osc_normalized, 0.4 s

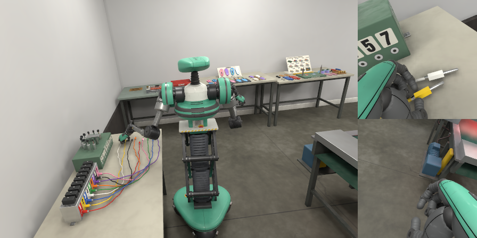R 376 -406 1034, 32 9 -94, -6 -99 -12, 7, tips 18 31 106, 18 63 108, 6 43 74, -10 40 66, -22 39 60. L 208 666 822, 33 3 -94, 11 -99 1, 6, tips 18 -32 107, 18 -63 107, 6 -44 74, -10 -40 66, -21 -39 60. Base. Camera -1492 62 1766, 91 5 -40, 1 -100 -9

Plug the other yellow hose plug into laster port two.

[0.000, 0.000, 0.000, 0.000, 0.000, 0.000, 0.84, 0.000, 0.000, 0.000, 0.000, 0.000, 0.000, 0.000, 0.000, 0.000, 0.000, 0.000, 0.000, 0.000, 0.000, 0.000, -0.051, -0.016, -0.056, -0.004, 0.001, 0.038, 0.86, 0.000, 0.000, 0.000, 0.000, 0.000, 0.000, 0.000, 0.000, 0.000, 0.000, 0.000, 0.000, 0.000, 0.000, 0.000, 0.000, 0.000, 0.000]
